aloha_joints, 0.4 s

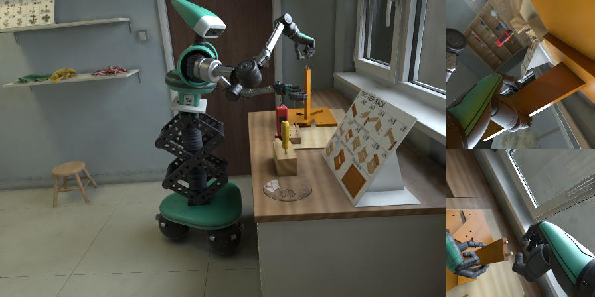R joints 89 43 -46 100 61 -91 14, 596 -179 1081, 15 -13 -98, 90 44 8, 6, tips 18 32 107, 18 62 108, 6 43 74, -10 40 66, -22 39 59. L joints 45 8 -45 84 94 -26 -152, 602 -166 900, 86 -51 1, 51 86 -1, 54, tips 15 -11 124, 23 -80 125, 7 -80 125, -10 -43 56, -22 -42 51. Torso joints 187. Base. Camera 184 -1836 1291, -2 93 -36, 100 -1 -9
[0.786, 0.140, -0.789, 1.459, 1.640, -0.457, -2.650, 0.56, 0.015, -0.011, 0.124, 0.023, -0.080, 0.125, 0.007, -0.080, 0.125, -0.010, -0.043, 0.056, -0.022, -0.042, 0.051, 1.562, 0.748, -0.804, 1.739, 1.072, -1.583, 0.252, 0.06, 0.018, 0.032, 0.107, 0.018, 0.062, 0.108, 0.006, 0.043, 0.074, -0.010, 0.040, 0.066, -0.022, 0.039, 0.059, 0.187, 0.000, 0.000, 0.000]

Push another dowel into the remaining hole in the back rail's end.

[0.786, 0.139, -0.789, 1.457, 1.641, -0.458, -2.652, 0.41, 0.018, -0.042, 0.118, 0.023, -0.064, 0.123, 0.006, -0.066, 0.122, -0.011, -0.042, 0.056, -0.022, -0.042, 0.051, 1.555, 0.711, -0.781, 1.645, 1.109, -1.641, 0.402, 0.06, 0.018, 0.032, 0.107, 0.019, 0.063, 0.108, 0.006, 0.043, 0.074, -0.010, 0.040, 0.066, -0.021, 0.039, 0.059, 0.187, 0.000, 0.000, 0.000]
